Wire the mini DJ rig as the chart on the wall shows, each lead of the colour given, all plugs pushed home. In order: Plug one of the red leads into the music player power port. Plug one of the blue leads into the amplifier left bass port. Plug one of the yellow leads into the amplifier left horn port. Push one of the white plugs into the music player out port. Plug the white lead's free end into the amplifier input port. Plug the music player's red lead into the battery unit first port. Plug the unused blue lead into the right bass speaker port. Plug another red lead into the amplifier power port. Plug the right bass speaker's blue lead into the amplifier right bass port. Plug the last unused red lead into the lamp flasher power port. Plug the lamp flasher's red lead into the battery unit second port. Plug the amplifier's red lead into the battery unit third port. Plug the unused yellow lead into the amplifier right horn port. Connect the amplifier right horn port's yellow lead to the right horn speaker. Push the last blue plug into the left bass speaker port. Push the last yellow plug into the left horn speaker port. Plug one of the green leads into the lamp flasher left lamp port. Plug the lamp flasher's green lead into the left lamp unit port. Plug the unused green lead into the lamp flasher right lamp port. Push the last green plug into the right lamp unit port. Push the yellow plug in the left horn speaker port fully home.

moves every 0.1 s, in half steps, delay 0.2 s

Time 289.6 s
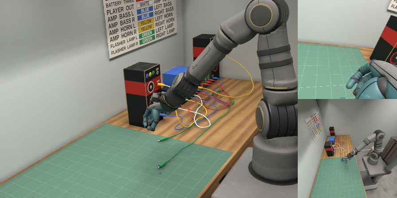C521 R487625518457588479462504593010t514523590i514556592m506536562e570531476

R559568541505454507500
R558580539504454505500
R556586533501454504500
R550588527501456504500
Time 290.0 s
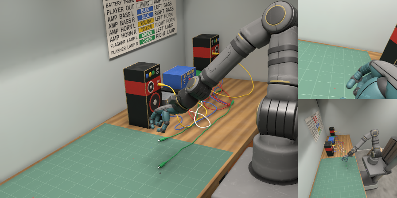C521 R494631523457585470443500582010t514523590i514556592m506536562e587541497

R540588518501458502500
R526578508501464502500
R510564499501470502500
R500544494500480500500
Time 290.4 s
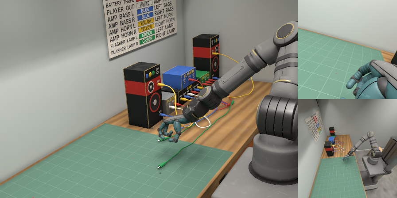C521 R503644528463585462425497566010t514523590i514556592m506536562e600558510

R498526494
hold
hold
hold
